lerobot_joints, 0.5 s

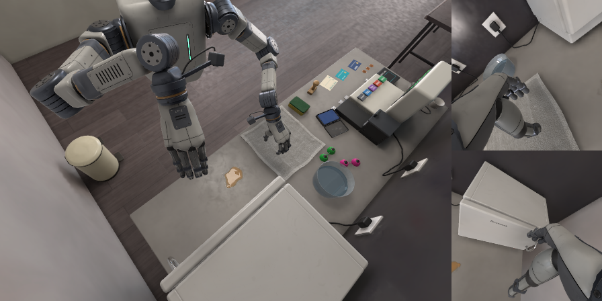R joints 103 26 -68 95 -111 101 -118, 488 -54 465, 0 0 -100, 100 0 0, 96, tips 15 -12 123, 21 106 124, 4 106 125, -13 107 122, -28 104 102. L joints -6 50 -13 116 18 -67 52, 402 297 104, 0 -1 -100, -95 -32 0, 64, tips 15 -8 125, 21 -86 126, 4 -86 125, -12 -87 122, -28 -89 109. Torso joints 782. Camera 722 -90 929, -40 20 -89, 36 93 5
{"right_j1.pos": 102.8, "right_j2.pos": 26.1, "right_j3.pos": -68.4, "right_j4.pos": 94.9, "right_j5.pos": -111.1, "right_j6.pos": 101.5, "right_j7.pos": -117.6, "right_grip.pos": 100, "right_thumb_x.pos": 14.9, "right_thumb_y.pos": -12.0, "right_thumb_z.pos": 123.1, "right_index_x.pos": 21.1, "right_index_y.pos": 105.6, "right_index_z.pos": 124.2, "right_middle_x.pos": 3.9, "right_middle_y.pos": 106.3, "right_middle_z.pos": 125.3, "right_ring_x.pos": -12.6, "right_ring_y.pos": 106.7, "right_ring_z.pos": 121.6, "right_little_x.pos": -28.2, "right_little_y.pos": 104.3, "right_little_z.pos": 102.2, "left_j1.pos": -6.0, "left_j2.pos": 49.9, "left_j3.pos": -12.7, "left_j4.pos": 116.4, "left_j5.pos": 18.1, "left_j6.pos": -67.5, "left_j7.pos": 51.8, "left_grip.pos": 66, "left_thumb_x.pos": 15.1, "left_thumb_y.pos": -7.5, "left_thumb_z.pos": 124.7, "left_index_x.pos": 21.0, "left_index_y.pos": -86.3, "left_index_z.pos": 125.6, "left_middle_x.pos": 4.1, "left_middle_y.pos": -86.2, "left_middle_z.pos": 125.3, "left_ring_x.pos": -12.4, "left_ring_y.pos": -87.0, "left_ring_z.pos": 121.6, "left_little_x.pos": -27.7, "left_little_y.pos": -89.4, "left_little_z.pos": 109.2, "t1.pos": 781.8}

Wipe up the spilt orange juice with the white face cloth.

{"right_j1.pos": 102.8, "right_j2.pos": 26.2, "right_j3.pos": -68.3, "right_j4.pos": 94.9, "right_j5.pos": -111.1, "right_j6.pos": 101.5, "right_j7.pos": -117.6, "right_grip.pos": 100, "right_thumb_x.pos": 14.9, "right_thumb_y.pos": -12.0, "right_thumb_z.pos": 123.1, "right_index_x.pos": 21.1, "right_index_y.pos": 105.6, "right_index_z.pos": 124.2, "right_middle_x.pos": 3.9, "right_middle_y.pos": 106.3, "right_middle_z.pos": 125.3, "right_ring_x.pos": -12.6, "right_ring_y.pos": 106.7, "right_ring_z.pos": 121.6, "right_little_x.pos": -28.2, "right_little_y.pos": 104.3, "right_little_z.pos": 102.2, "left_j1.pos": -5.5, "left_j2.pos": 41.8, "left_j3.pos": -18.0, "left_j4.pos": 103.9, "left_j5.pos": 9.5, "left_j6.pos": -57.1, "left_j7.pos": 51.8, "left_grip.pos": 67, "left_thumb_x.pos": 15.2, "left_thumb_y.pos": -7.2, "left_thumb_z.pos": 124.7, "left_index_x.pos": 21.0, "left_index_y.pos": -85.8, "left_index_z.pos": 125.5, "left_middle_x.pos": 4.1, "left_middle_y.pos": -86.4, "left_middle_z.pos": 125.4, "left_ring_x.pos": -12.5, "left_ring_y.pos": -87.6, "left_ring_z.pos": 121.6, "left_little_x.pos": -27.7, "left_little_y.pos": -89.5, "left_little_z.pos": 109.2, "t1.pos": 781.8}
